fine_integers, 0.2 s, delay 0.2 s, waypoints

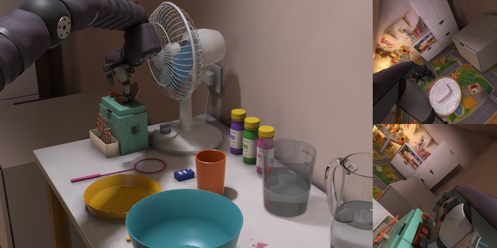R 627 -741 882, 35 -10 -93, 93 13 34, 41, tips 16 2 139, 15 81 141, 7 35 80, -9 32 70, -22 32 62. L 593 -53 1063, 0 0 -100, -100 0 0, 114, tips 15 24 137, 21 -109 141, 4 -109 141, -13 -110 136, -28 -111 118. Camera -800 -230 1421, 82 -41 -40, -46 -89 -2
62742,-74074,88152,18648,20817,2271,4069,1562,221,13945,1533,8088,14072,661,3491,7958,-898,3201,6999,-2184,3208,6223,59282,-5338,106344,-22202,22223,27,11420,1504,2437,13741,2105,-10923,14063,403,-10931,14050,-1255,-10999,13595,-2806,-11108,11815

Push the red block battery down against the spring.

64504,-73857,89527,18805,20804,2191,4101,1556,213,13943,1538,8093,14069,663,3519,7911,-899,3181,6942,-2281,3247,6165,59266,-5342,106330,-22203,22221,0,11420,1504,2437,13741,2105,-10923,14063,403,-10931,14050,-1255,-10999,13594,-2806,-11108,11815
